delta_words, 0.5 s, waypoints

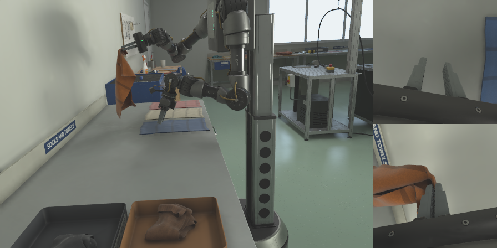R -350 43 1772, -93 26 -25, -25 -97 -6, 3. L -146 386 1456, -37 93 6, 15 0 99, 30. Base. Camera 1321, -1 27 96, 100 5 0

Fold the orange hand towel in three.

R near 1 tipaway 0 close 3 L right 0 B500500500
